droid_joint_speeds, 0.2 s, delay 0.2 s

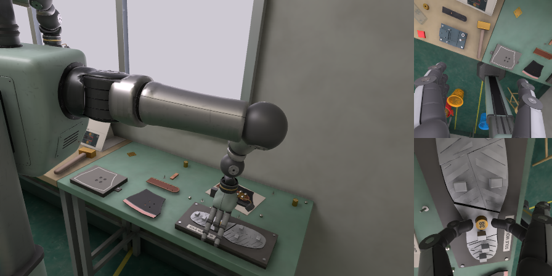R joints 82 98 -116 113 -63 -9 -62, 252 -518 30, -9 3 -100, -96 27 10, 29, tips 0 -26 129, 23 96 135, 0 21 130, -23 95 136. L joints 145 36 -123 118 -72 39 -105, 446 190 395, 0 0 -100, 0 -100 0, 126, tips 0 76 145, 23 -74 147, 0 -74 147, -23 -74 147. Torso joints 788. Base. Camera -495 -558 701, 90 14 -42, 19 -98 8

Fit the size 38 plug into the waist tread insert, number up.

[0.13, 0.34, 0.46, 0.29, -0.61, 0.10, 0.03, 0.79, 0.000, 0.012, -0.005, 0.000, 0.012, -0.014, 0.000, 0.000, 0.000, 0.000, 0.006, -0.005, 0.01, 0.00, 0.00, 0.00, 0.00, 0.01, 0.00, 0.00, 0.000, 0.000, 0.000, 0.000, 0.000, 0.000, 0.000, 0.000, 0.000, 0.000, 0.000, 0.000, -0.002, 0.000, 0.000, 0.00]
